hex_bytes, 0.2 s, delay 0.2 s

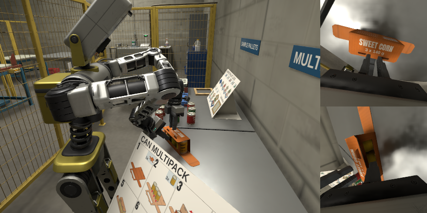R 23 497 819, 63 71 29, -65 70 -30, 0. L 55 444 837, -6 100 -3, 42 0 -91, 20. Base. Camera 563, -1 37 93, 100 2 0

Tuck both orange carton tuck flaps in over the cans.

85D7DA6E46798007FFE407F763665D821805A49E44800800800
